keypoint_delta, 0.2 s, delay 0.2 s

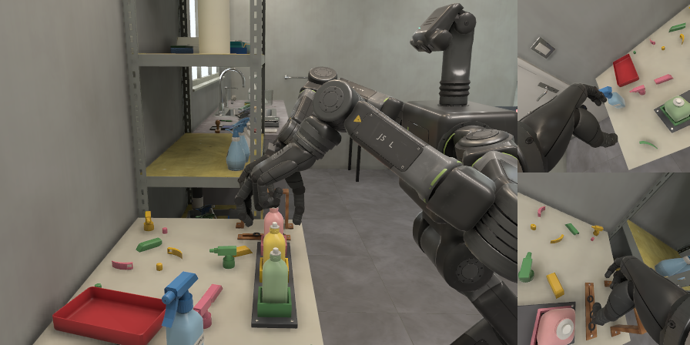R -7 404 1230, -4 100 1, -87 -4 50, 37, tips 15 10 116, 15 81 116, 7 43 74, -10 40 66, -21 39 60. L 26 272 705, 0 100 0, 100 0 -2, 68, tips 15 -5 124, 24 -88 125, 6 -89 125, -10 -40 66, -22 -39 59. Base. Camera 564, 0 26 97, 100 0 0

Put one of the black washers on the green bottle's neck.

R499521514497499531510500454t501509490i501492492m500500500r500500499l500500500 L500500500505500501496500501t500500500i500500500m500500500r500500499l500500500 B500500500
